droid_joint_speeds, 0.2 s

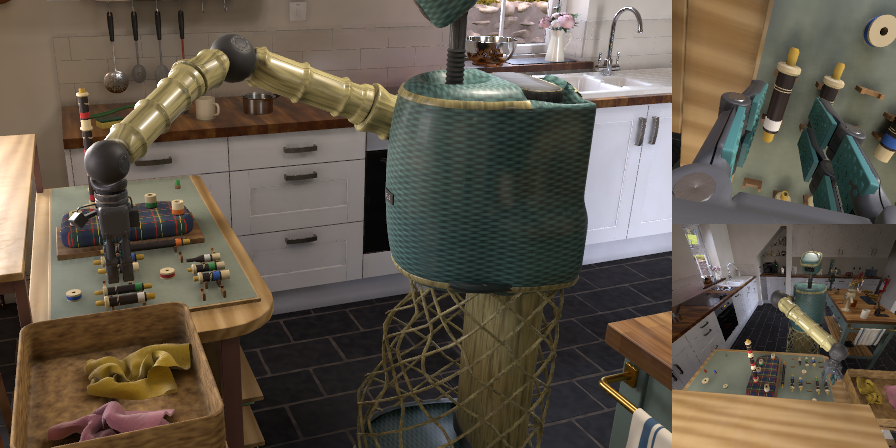R joints 115 0 56 70 127 71 49, 837 169 103, 0 0 -100, 11 -99 0, 41. Torso joints 588. Base. Camera 724 1599 741, -22 -91 -36, -97 23 1

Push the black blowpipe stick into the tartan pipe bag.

[-0.06, -0.05, -0.01, -0.07, 0.00, 0.02, -0.02, 0.63, -0.001, 0.000, 0.000, 0.00]
